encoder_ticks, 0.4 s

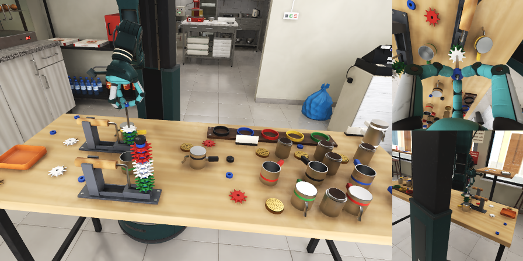R joints -33 -1 129 -22 -94 -152, 364 138 185, -1 0 -100, -100 5 1, 18, tips 0 -18 135, 15 9 135, -15 8 136. Torso joints 839. Base. Camera 967 594 521, -82 -27 -51, -33 94 3
1669,2037,3520,1797,977,314,18,0,-18,135,15,9,135,-15,8,136,839,0,0,2048

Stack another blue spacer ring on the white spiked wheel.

1668,1987,3410,1794,1126,375,4,0,-15,134,10,6,132,-9,5,132,839,0,0,2048
